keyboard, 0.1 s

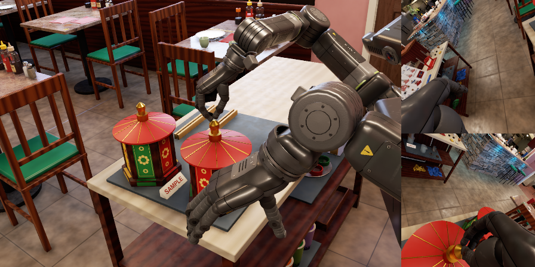R -3 471 889, -1 100 0, -100 -1 -3, 0, tips 16 44 121, 23 57 124, 6 55 123, -10 40 65, -21 39 58. L 22 404 410, 0 100 0, 98 0 -18, 96, tips 15 12 123, 21 -106 124, 4 -106 125, -13 -107 122, -28 -104 102. Base. Camera 748, -4 51 86, 100 8 0

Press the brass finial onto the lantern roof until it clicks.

R> f2 z13
